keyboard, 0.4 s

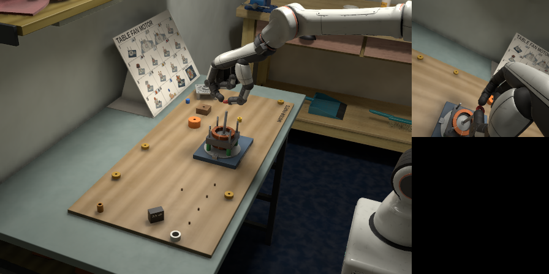R 82 584 1204, -8 99 -8, -85 -2 53, 3, tips 25 48 155, 26 82 157, 9 63 93, -15 60 83, -31 58 75. Base. Camera 766, 2 50 86, 100 -4 0

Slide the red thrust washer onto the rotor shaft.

> a1 f5 w2 i1 j1 x3 middle 0 0 1 ring -1 -1 1 little 0 -1 1
